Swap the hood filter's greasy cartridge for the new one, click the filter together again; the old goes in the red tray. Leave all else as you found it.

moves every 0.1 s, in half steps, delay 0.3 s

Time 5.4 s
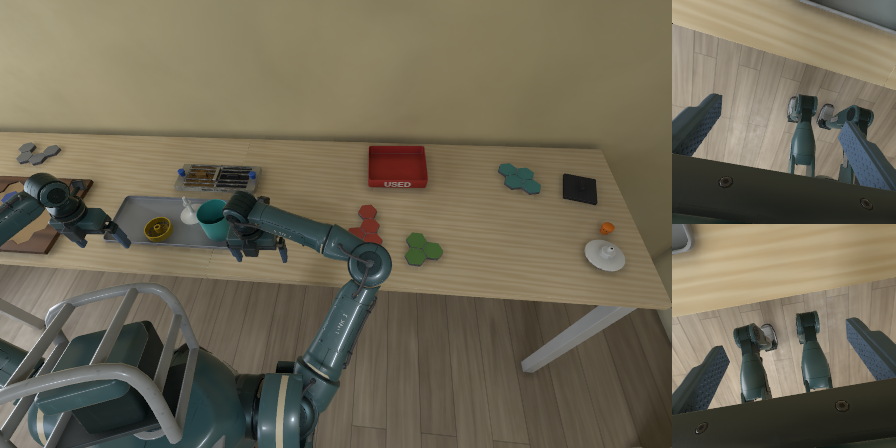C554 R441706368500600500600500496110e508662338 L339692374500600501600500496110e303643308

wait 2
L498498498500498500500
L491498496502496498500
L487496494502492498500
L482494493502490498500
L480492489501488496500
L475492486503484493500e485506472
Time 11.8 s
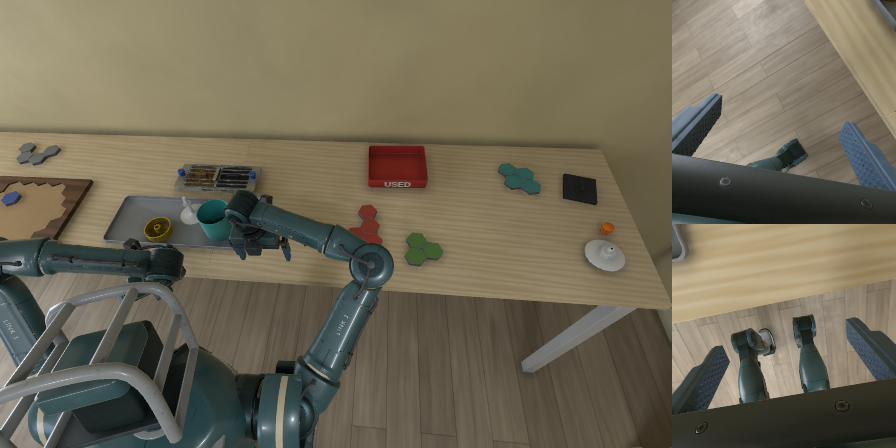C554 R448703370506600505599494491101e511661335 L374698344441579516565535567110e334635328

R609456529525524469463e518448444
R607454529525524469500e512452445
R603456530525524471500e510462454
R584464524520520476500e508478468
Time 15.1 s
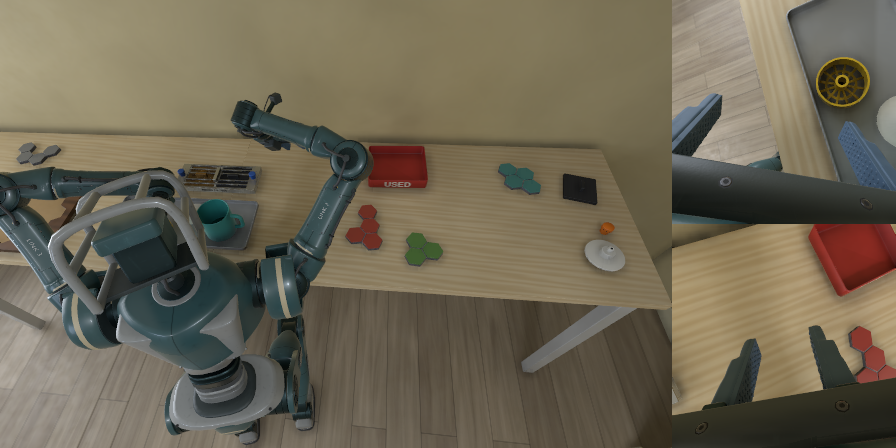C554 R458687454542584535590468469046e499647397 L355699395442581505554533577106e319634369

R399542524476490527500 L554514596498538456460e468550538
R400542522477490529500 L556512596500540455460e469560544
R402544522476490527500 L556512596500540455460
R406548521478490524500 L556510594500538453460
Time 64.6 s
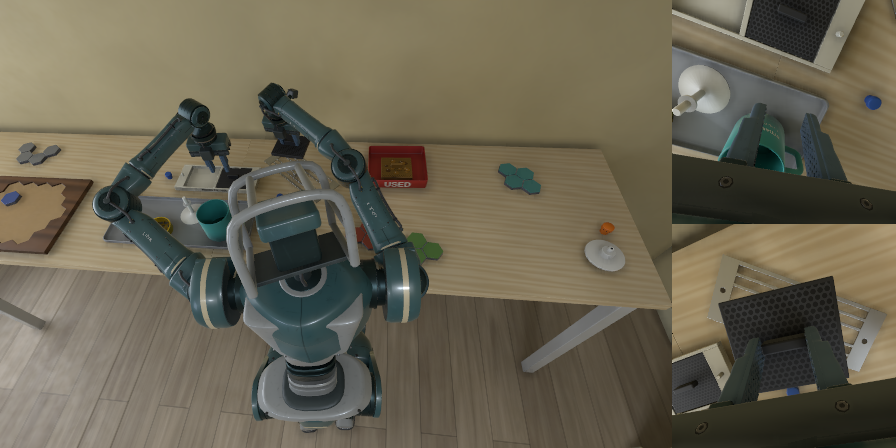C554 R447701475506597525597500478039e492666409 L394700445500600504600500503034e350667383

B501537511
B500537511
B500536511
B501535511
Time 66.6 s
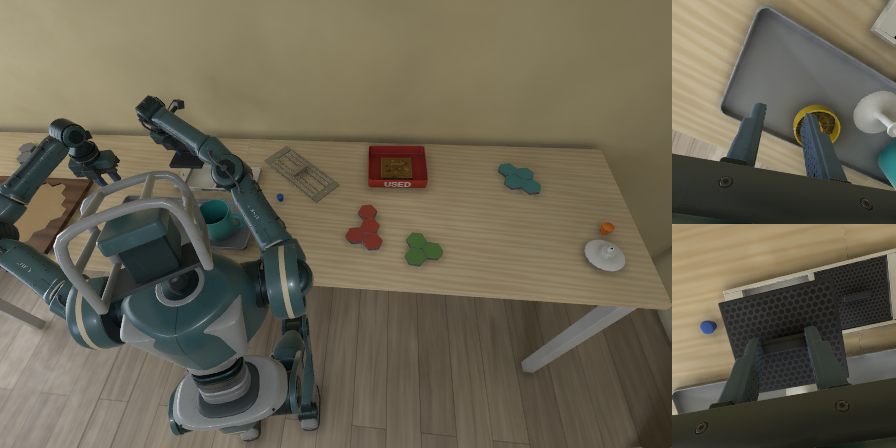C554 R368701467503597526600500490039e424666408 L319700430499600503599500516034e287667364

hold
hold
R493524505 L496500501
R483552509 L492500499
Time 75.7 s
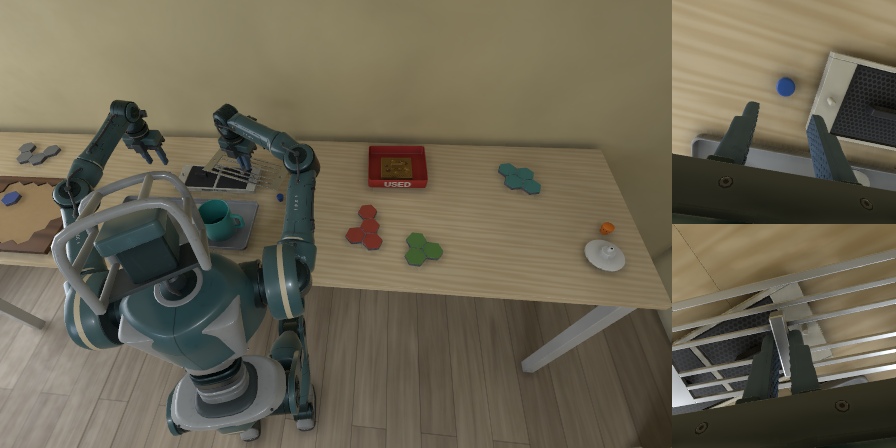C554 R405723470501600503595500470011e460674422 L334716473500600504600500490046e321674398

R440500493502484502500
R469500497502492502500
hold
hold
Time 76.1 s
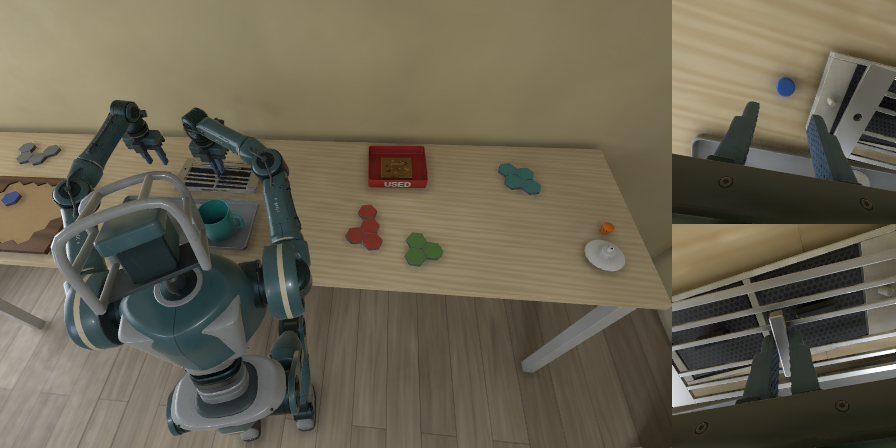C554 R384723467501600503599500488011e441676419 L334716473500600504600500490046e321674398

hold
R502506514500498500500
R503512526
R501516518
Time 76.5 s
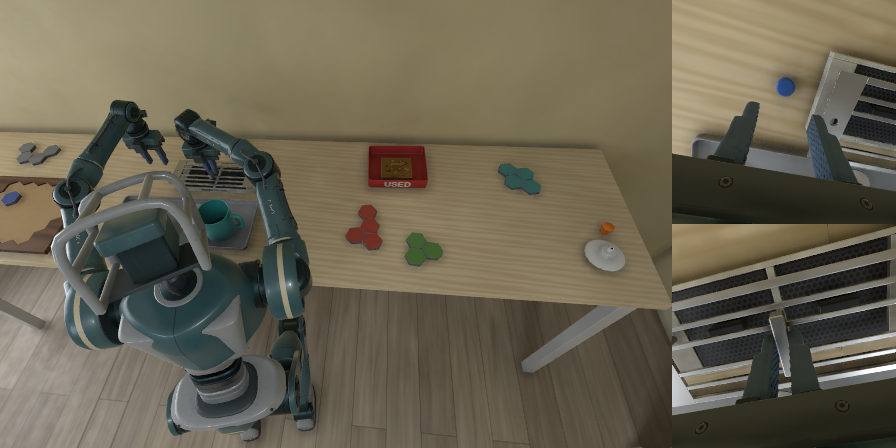C554 R382723467500600504599500490011e440676419 L334716473500600504600500490046e321674398

R501516506
R500516500
R500516500
R500520500
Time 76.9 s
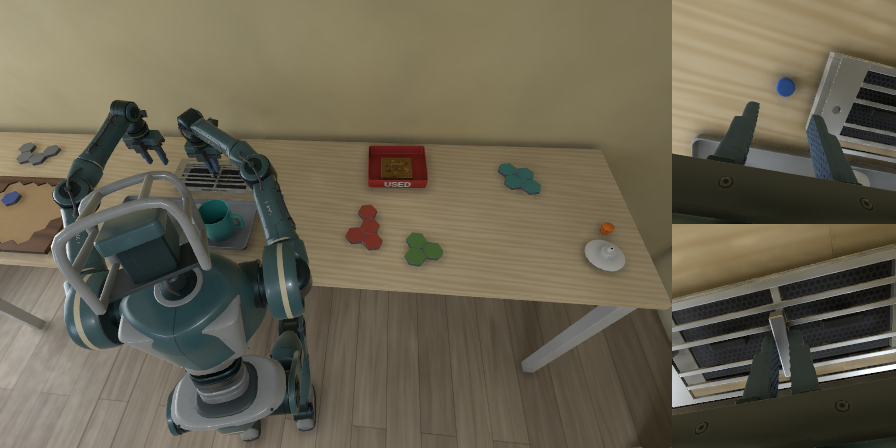C554 R382726471500600504600500491011e438678419 L334716473500600504600500490046e321674398

R500524500
R500516500
hold
hold
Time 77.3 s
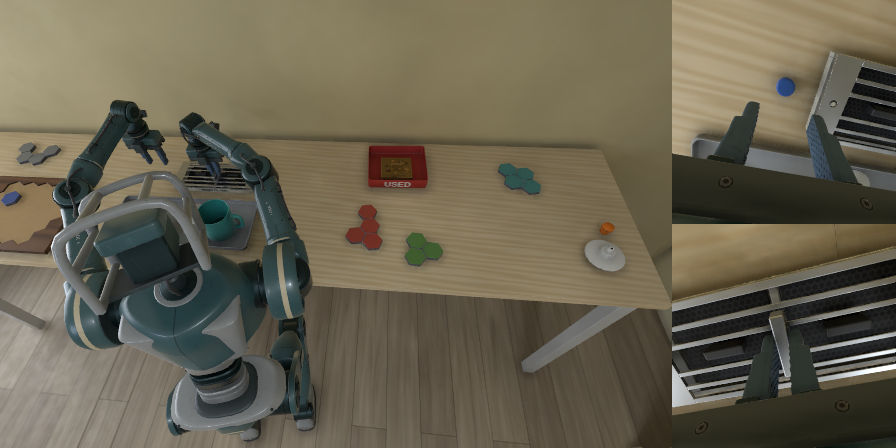C554 R382731471500600504600500491011e438681419 L334716473500600504600500490046e321674398

R500502500500500500521
hold
hold
hold
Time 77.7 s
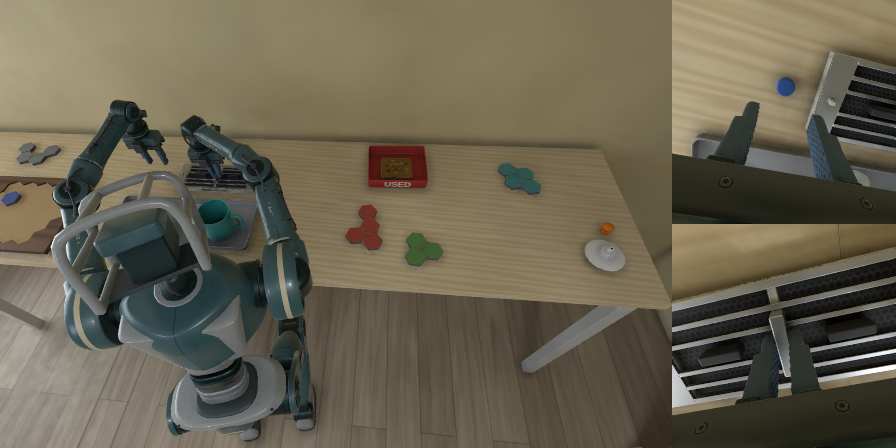C554 R382732471500600504600500491011e438681419 L334716473500600504600500490046e321674398

hold
hold
R504484499 L500508500
R509460496 L500520500
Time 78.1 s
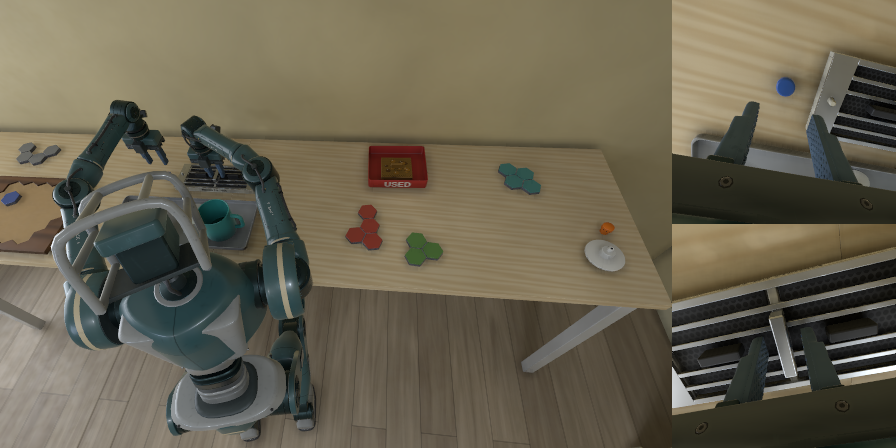C554 R382732471500600504600500491032e438681419 L334716473500600504600500490046e321674398

R528452487500500500514 L500528498
R558464473 L500526498
R581480465e616466512 L502520500
R590492459
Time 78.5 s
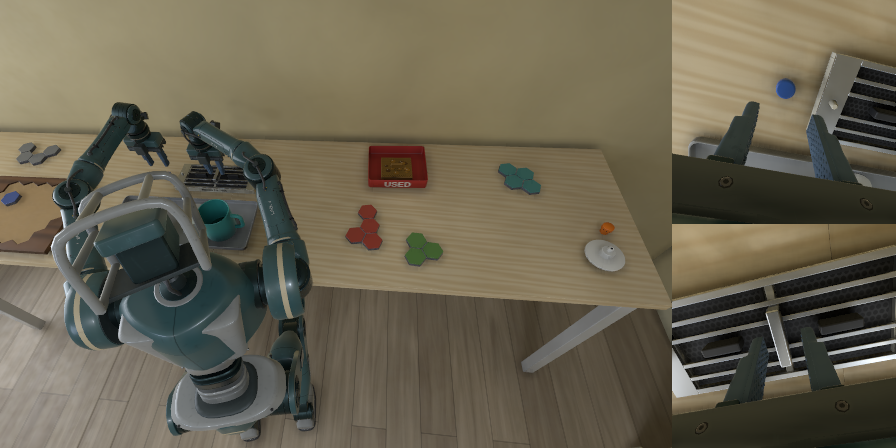C554 R385725469500600504600500491034e443677420 L334720473500600504600500490046e320676398

R593498455 L500502500
R594500457498500500500
R594502457
R596502456
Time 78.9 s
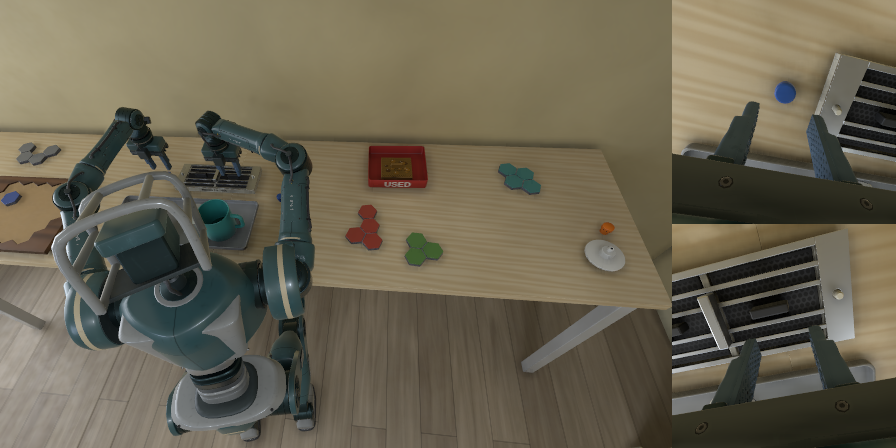C554 R404722461500600505600500491046e469671421 L334722473500600504600500490046e319677398

R596502456498500498500
R594502459
R583502463e580502461
R564502470
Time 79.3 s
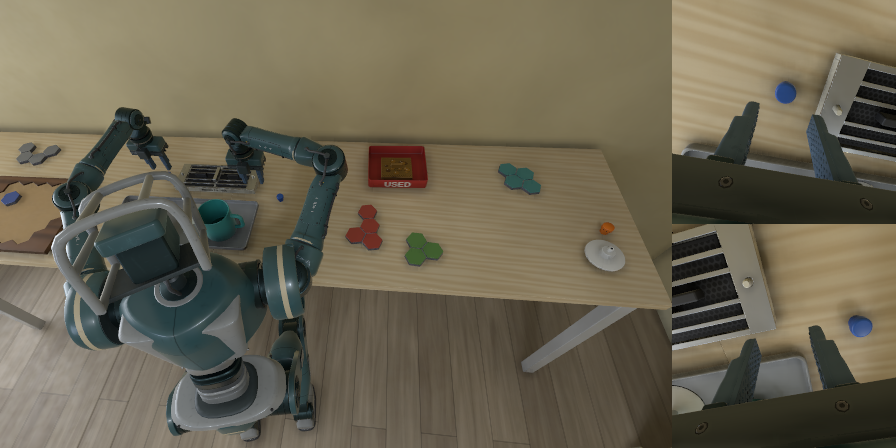C554 R425723451500600504600501491046e492671416 L334722473500600504600500490046e319677398

R541502480
R519500493
hold
R500500500
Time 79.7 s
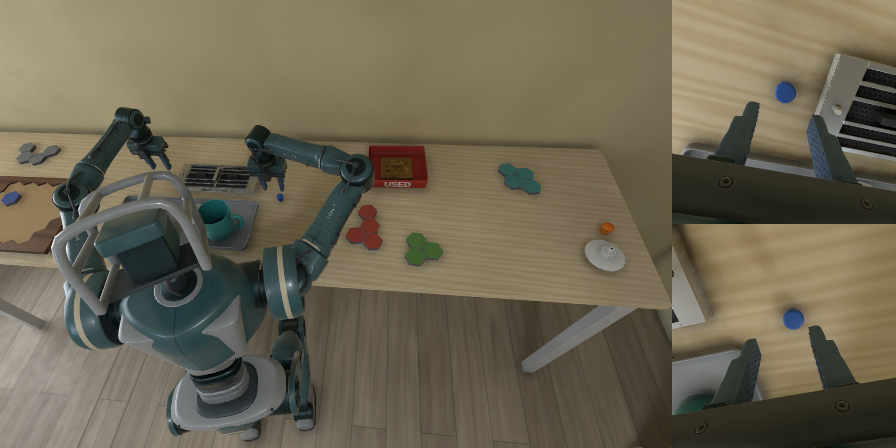C554 R439723444500600504600500491046e506672408 L334722473500600504600500490046e319677398

hold
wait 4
R501520506 L501518508
R502538510 L501536514
R502548510 L502548512
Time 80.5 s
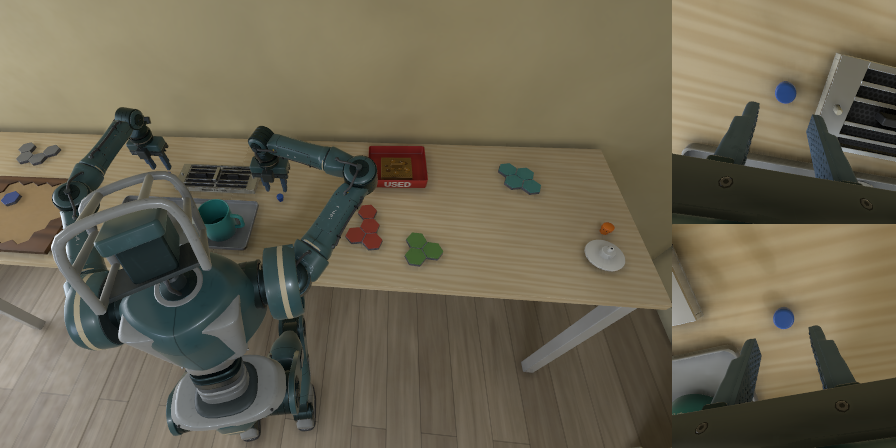C554 R440723444500600504600500491046e506672408 L334722473500600504600500490046e319677398

R501548506 L501546506
R500540502 L500540502
R500530502 L498530500500498498500
R500516500 L500516500e500502500
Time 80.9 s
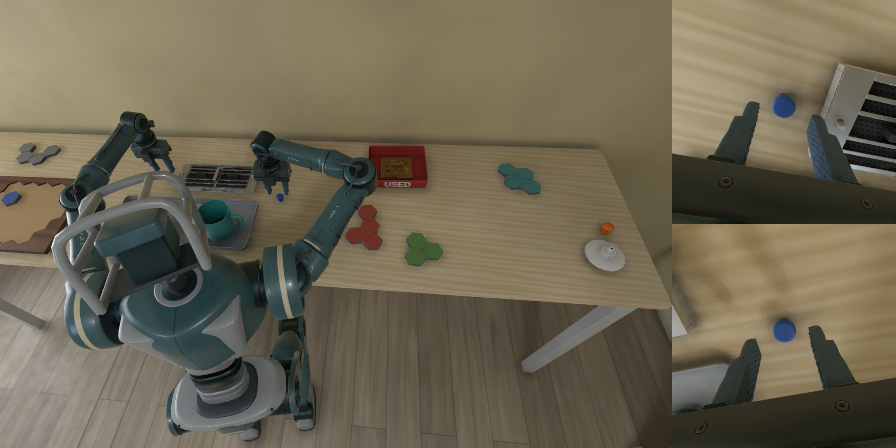C554 R440731446501600504600500491046e506677410 L334730475500600504600500490046e321682400

L500504500500500500500
hold
R500500500498500500460 L500500500500500500460
R500500500498500500460 L498500500500500500460
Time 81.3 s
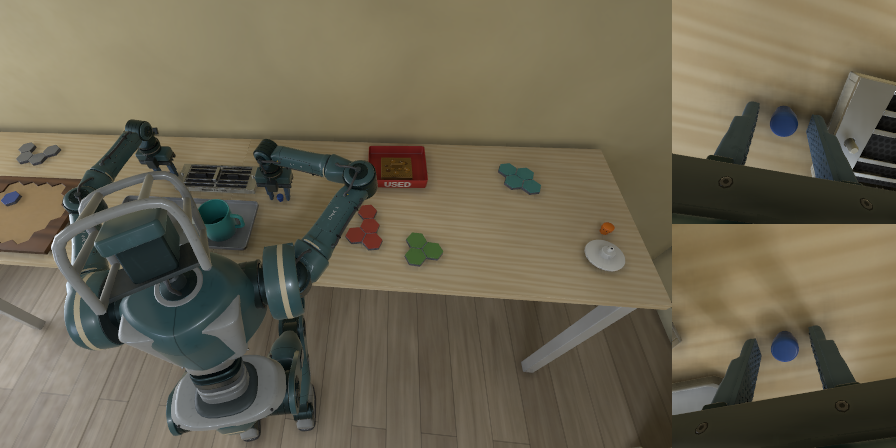C554 R440737446501600504600500491046e506679410 L334736476501600503600499491046e321683400

R500500500500500500460 L500500500500500500460
R500500500500500500463 L500500500500500500465
hold
hold
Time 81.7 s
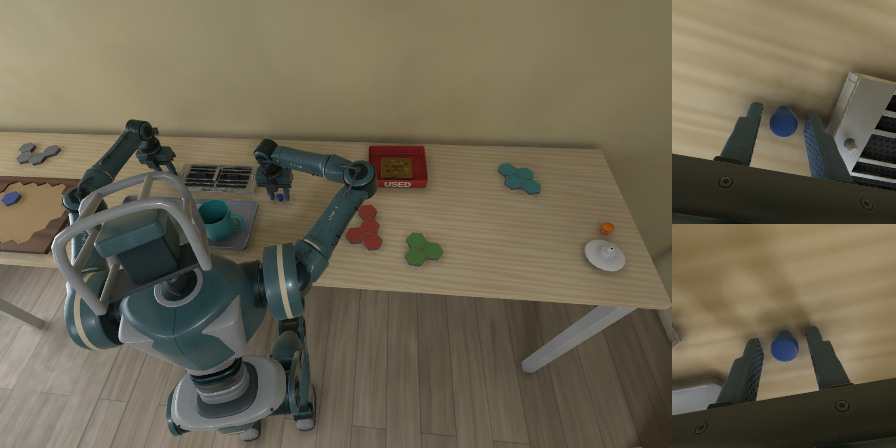C554 R440737446500600503600500491032e506679410 L334736476501600503600500491031e321683400

hold
hold
R500474500e499482496 L500472500
R497448505 L506444499
R479440518 L534436496
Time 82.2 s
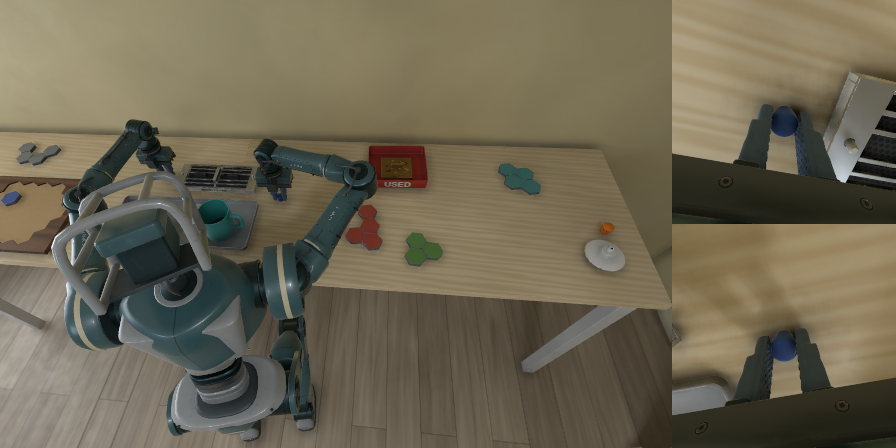C554 R440737446500600503600500491022e506679410 L334736476501600503600500491022e321683400

R460448536 L562450495
R442468551 L566472494
R430490561 L554490494
R426502564 L530500497
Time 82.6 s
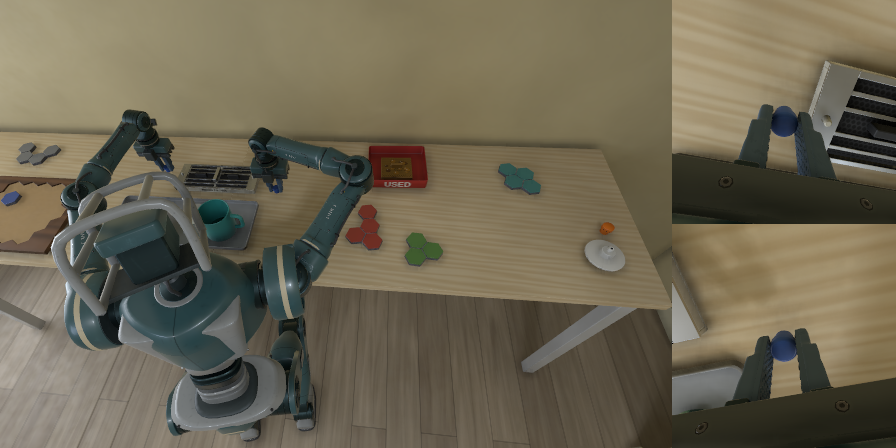C554 R436725450500600503600500491022e500673412 L341724475501600504600500491022e324678400

R430502561
R444502549
R460502536 L500500500
R479502520
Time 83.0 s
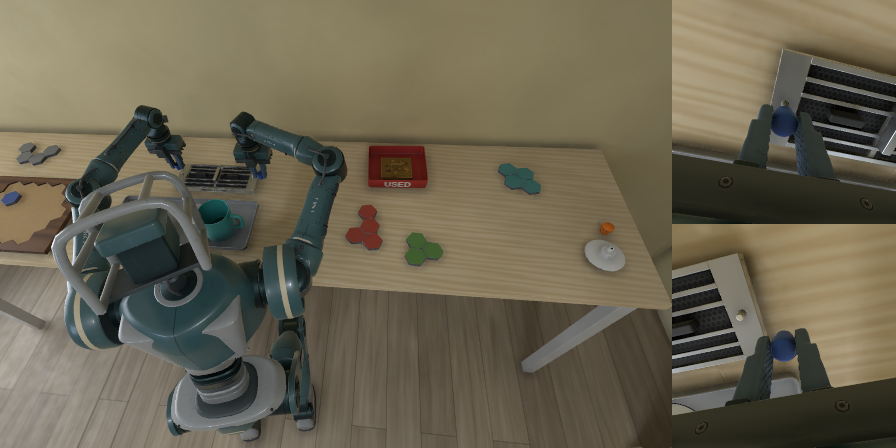C554 R420723464500600502600500491022e481673420 L349722474500600503600500491022e326677401

hold
hold
hold
R499508496 L500510498
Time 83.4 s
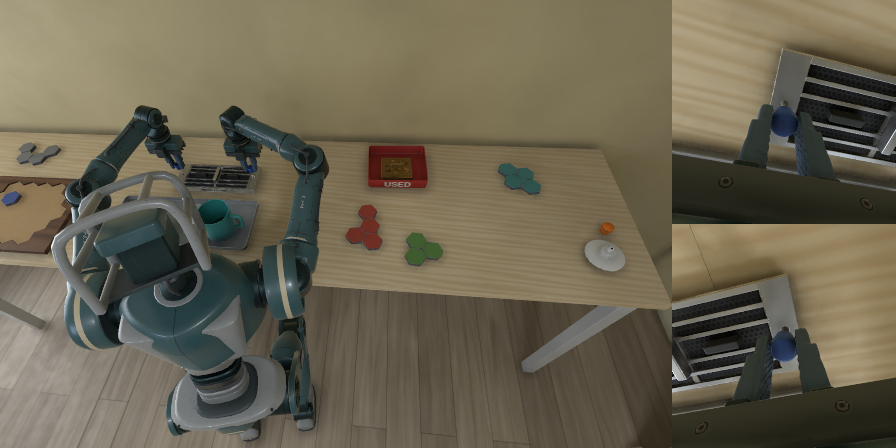C554 R415724468500600502600500491022e474674421 L349722474501600503600500491022e326677401

R499516494 L501518496
R499520496500502500500 L499520496
R500516498 L498516498
R500514500 L500516500e498500498
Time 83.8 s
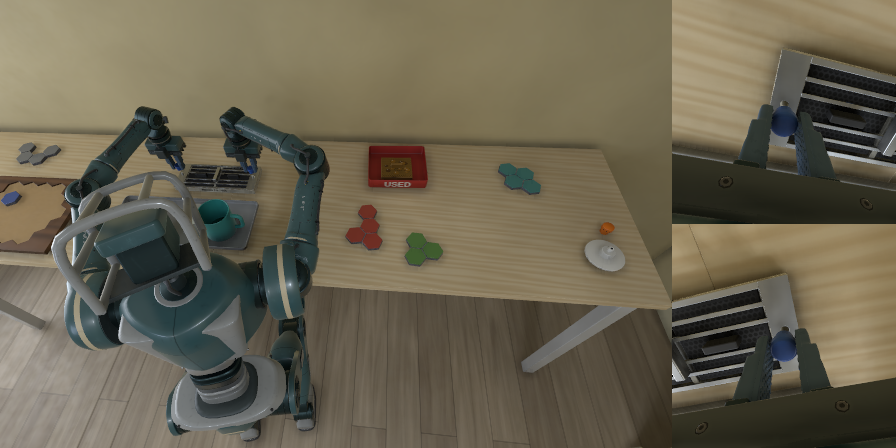C554 R415726468500600503600500491022e474675421 L349724474501600503600500491022e325678401

R502516500 L502516500
R502522500 L500518500
R500526500 L500526500
R500526500e498506502 L500528500
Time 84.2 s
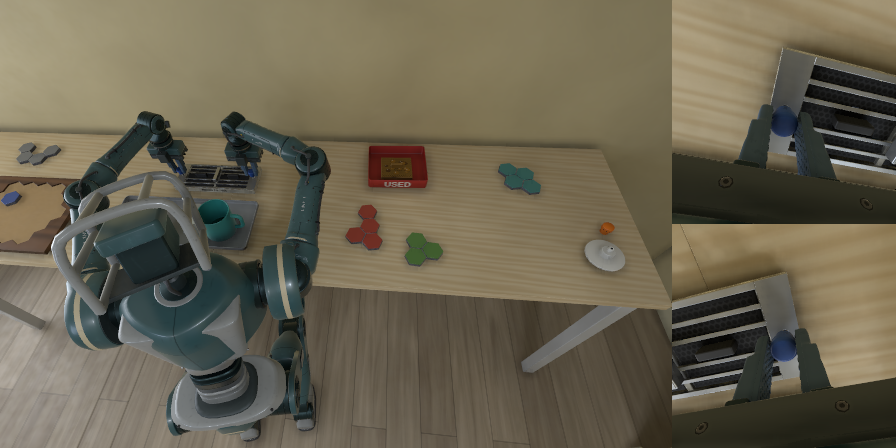C554 R415729468500600503599500490022e475676422 L349728473501600503600500491022e324678400

R500536500e500508502 L500534500
R500538500 L500536500
R500534500 L498532498
R500524500 L498522500
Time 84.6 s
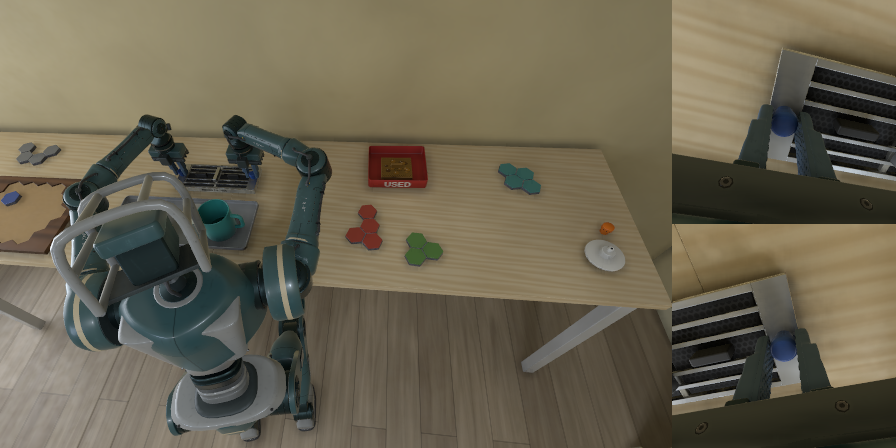C554 R415731468499600504599501490022e475676422 L349730473501600505600500491022e323679400

R500514500 L498510500
R500502500 L498500500
R500494500 L498492500
R500492500 L498490500
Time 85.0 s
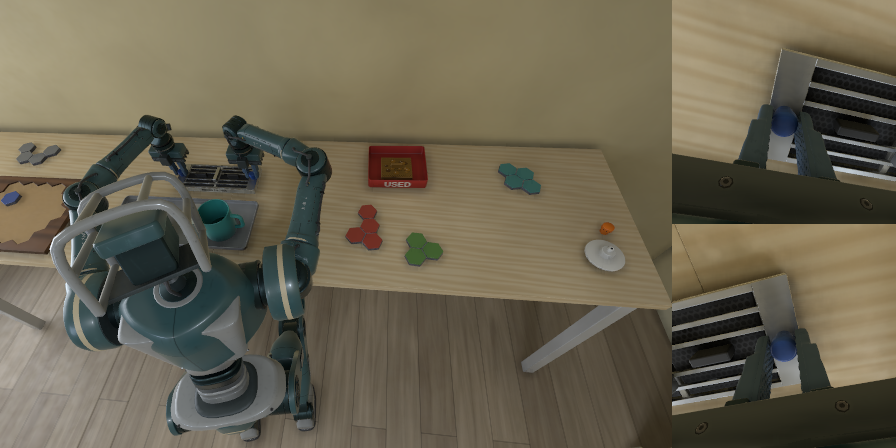C554 R415731468500600504599501490022e475676422 L349730473501600504600500491022e324680401

hold
hold
L500496500
L500498500
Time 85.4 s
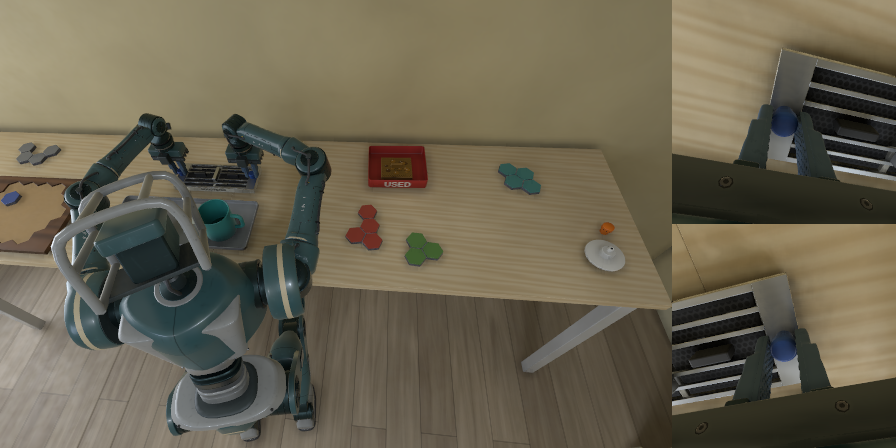C554 R415730468500600503599501490022e475676422 L349729473501600503600500491022e324679401

R502504500 L500502498
R502508500 L500508498
L500506500
R502502500500500498524 L500500500500500500524
hold
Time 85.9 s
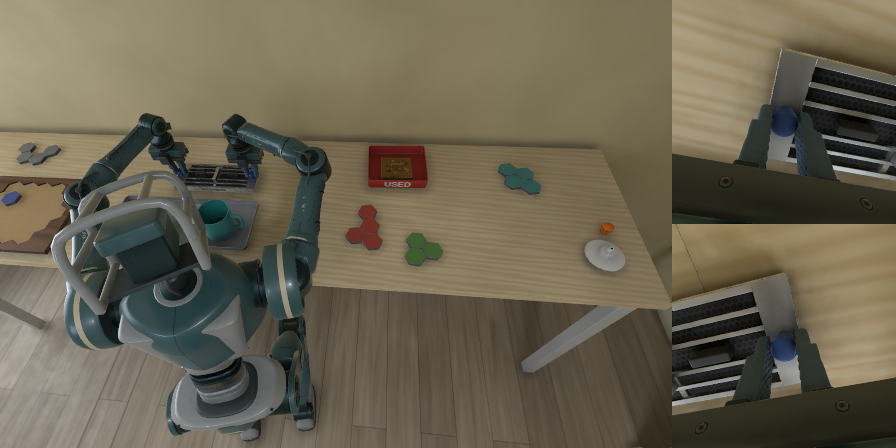C554 R415731468500600503600501490022e475676422 L349730473500600503600500491022e324679400

L500500500
L500502500
hold
hold
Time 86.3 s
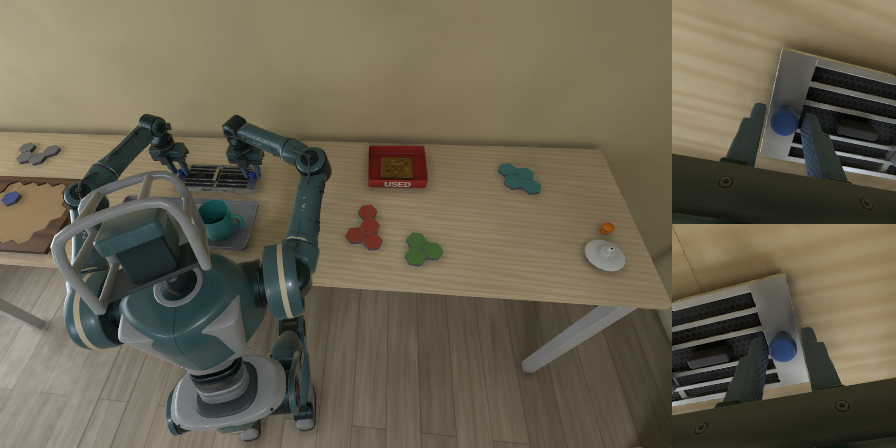C554 R415731468500600503600500490042e475676422 L349730473501600504600500491043e324679400

R498496500 L500498500
R498476500 L500478500
R500452498 L500452500
R504432491 L495430493
R511420480 L487420482
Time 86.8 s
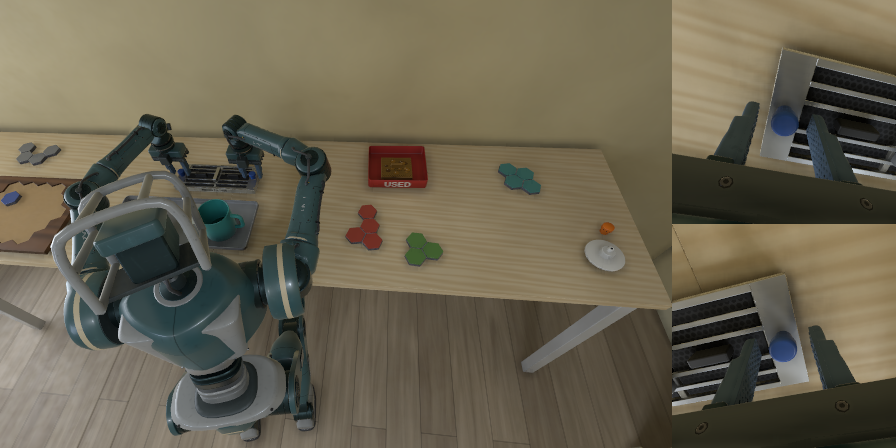C554 R415730468500600502600500490046e474675422 L349729473500600503600500491046e324679400

R518424462 L476424466e469456473
R525434447502500500500 L467434453e450458462
R529444438 L461444444e442468458
R529454436 L461452442e441476456
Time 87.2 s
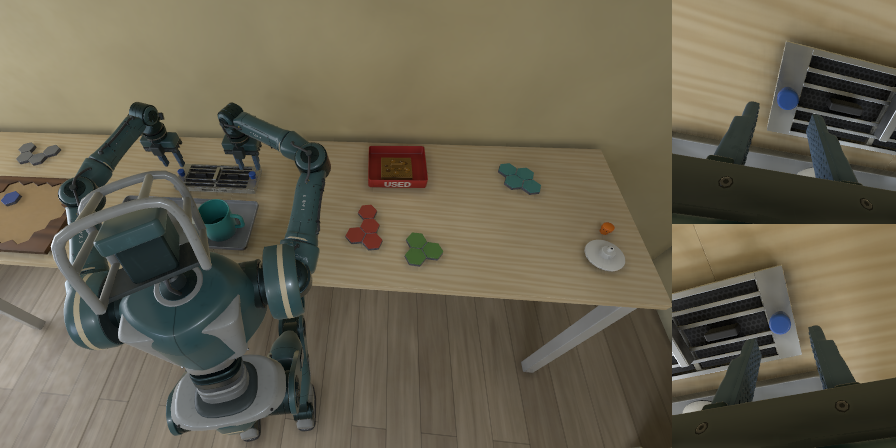C554 R416715464500600503600500490046e477668419 L347714470501600504600500491046e321671397

R525466447 L467464451e455482463
R518476462 L478476465
R509488482 L489490484
hold
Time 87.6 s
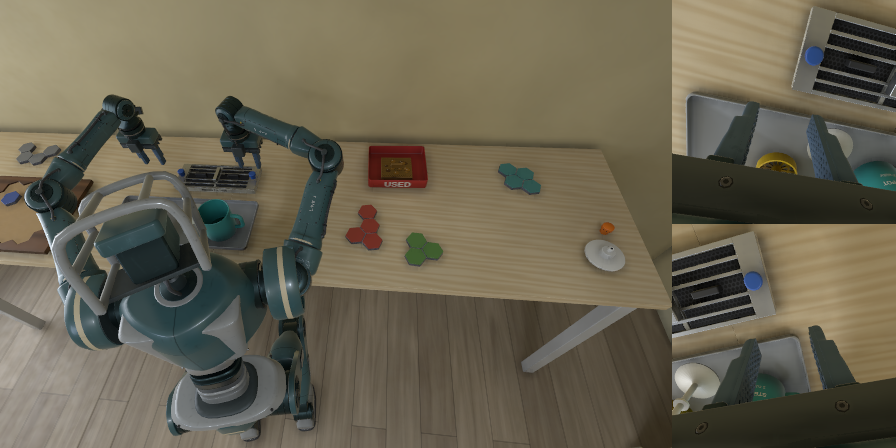C554 R422703451500600504600500490046e488663414 L338702458500600504600500491046e309665388

R500500500
L500500500
hold
hold
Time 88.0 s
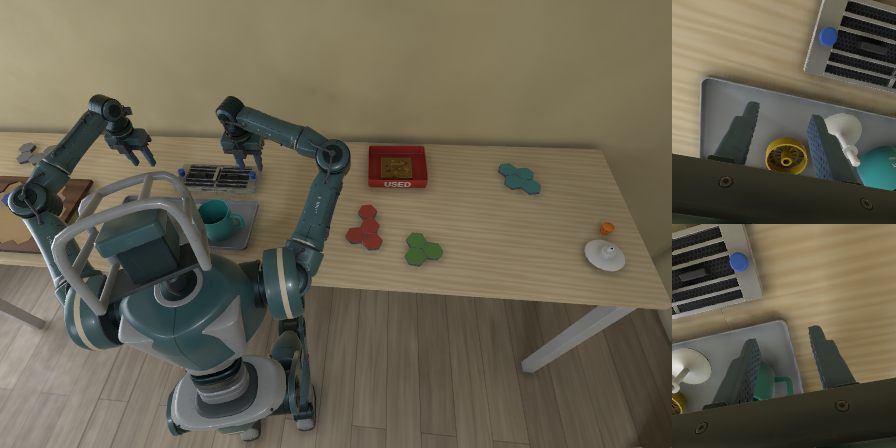C554 R424701447500600504600500490046e489662413 L336700455500600504600500491046e307664386

hold
hold
hold
hold
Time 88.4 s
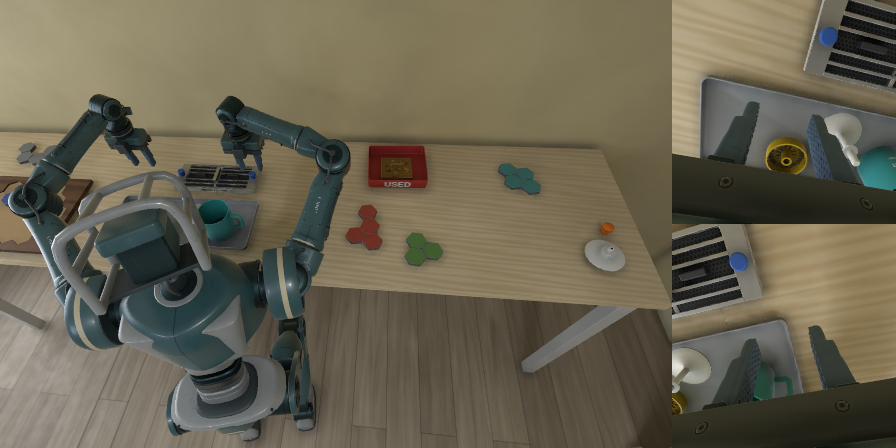C554 R424701447500600504600500490046e489662413 L336700455500600504600500491046e307664386

hold
hold
hold
hold
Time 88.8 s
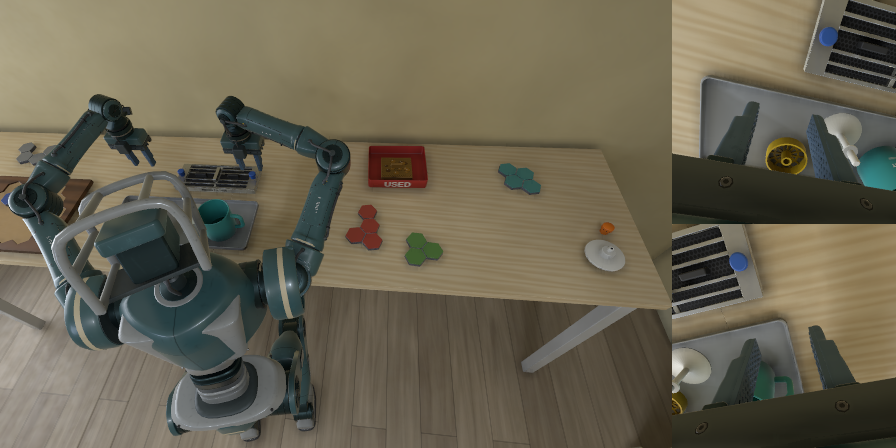C554 R424701447500600504600500490046e489662413 L336700455500600504600500491046e307664386

done
